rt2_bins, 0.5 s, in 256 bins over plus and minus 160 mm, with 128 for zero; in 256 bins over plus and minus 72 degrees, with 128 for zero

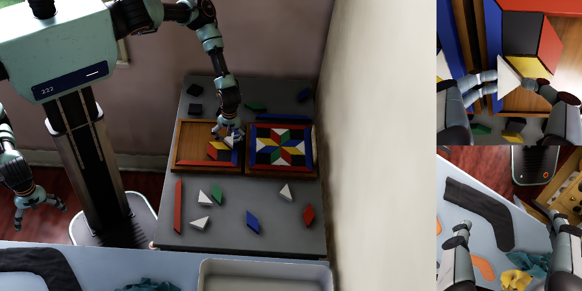R 261 -243 170, 0 0 -100, 0 100 0, 126, tips 0 -75 146, 12 74 147, -12 74 147. L 219 495 53, 0 0 -100, -59 -81 0, 34, tips 0 27 129, 12 -24 130, -12 -25 130. Base. Camera 1224 -160 1402, -56 34 -75, 53 85 -1

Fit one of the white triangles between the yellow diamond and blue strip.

0 128 128 128 128 128 128 0 128 128 128 128 128 128 128 128 128 119 128 126 128 128 129 215 128 128 128 128 128 128 128 128 128 128 128 128
